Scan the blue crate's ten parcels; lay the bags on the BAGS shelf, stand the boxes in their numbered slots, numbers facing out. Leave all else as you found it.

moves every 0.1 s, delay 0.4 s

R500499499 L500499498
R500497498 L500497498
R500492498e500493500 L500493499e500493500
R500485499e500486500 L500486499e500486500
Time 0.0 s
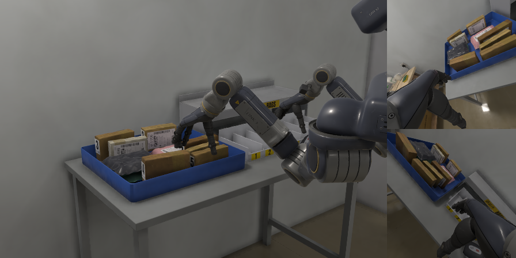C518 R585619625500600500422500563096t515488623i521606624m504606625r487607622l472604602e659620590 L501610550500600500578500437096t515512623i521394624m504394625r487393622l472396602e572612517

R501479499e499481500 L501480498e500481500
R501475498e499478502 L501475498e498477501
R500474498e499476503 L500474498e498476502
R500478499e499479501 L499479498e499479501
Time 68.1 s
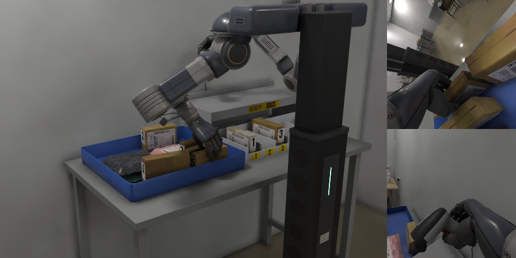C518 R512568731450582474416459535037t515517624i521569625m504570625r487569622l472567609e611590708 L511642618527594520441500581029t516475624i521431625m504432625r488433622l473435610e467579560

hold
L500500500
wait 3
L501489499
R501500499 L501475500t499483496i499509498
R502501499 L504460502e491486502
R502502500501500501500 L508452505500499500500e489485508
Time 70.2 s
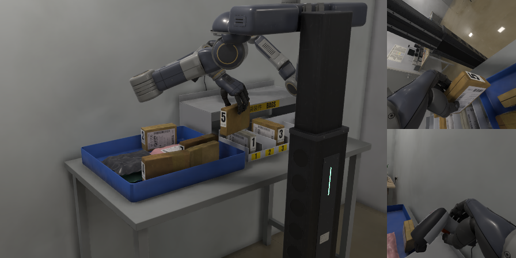C518 R513574732447582478417456535037t515517624i521569625m504570625r487569622l472567609e612594705 L540606648522594525425500566029t515475624i520432625m504432625r487433622l473436610e459573600

R501501498 L531491532501493500500e521490535
R501500498 L521493522502495500500e514493521
R500500498 L510496511
L502499503501499499500
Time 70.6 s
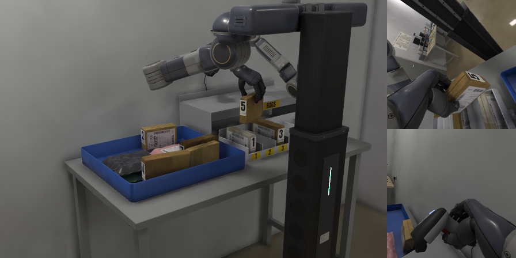C518 R513576732446582480418454535037t515517624i521569625m504570625r487569622l472567609e613596703 L558600666519594527417500556029t515475624i520432625m504432625r487433622l473436610e467569625

hold
hold
hold
hold
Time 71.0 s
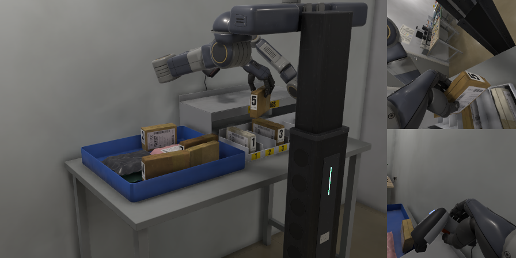C518 R513577732445581480418453534037t515517624i521569625m504570625r487569622l472567609e613597702 L566598675517594529414500551029t515475624i520432625m504432625r487433622l473436610e474565636

hold
L499499498
hold
Lt498483496
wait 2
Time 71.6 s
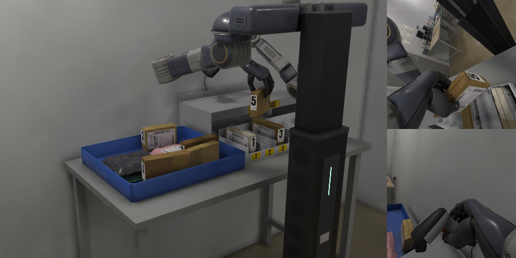C518 R513577732445581480418454534037t515517624i521569625m504570625r487569622l472567609e613597702 L566598675517594529414500551029t515475624i520432625m504432625r487433622l473436610e474566636

R510494498500502500500 L508502506500494501500
R523488497500504499500e513499500 L518506516500488501500
R537479495500505498500e520497501 L530510527500482500500
R547471494500506498500e522495503 L539512536500476500500
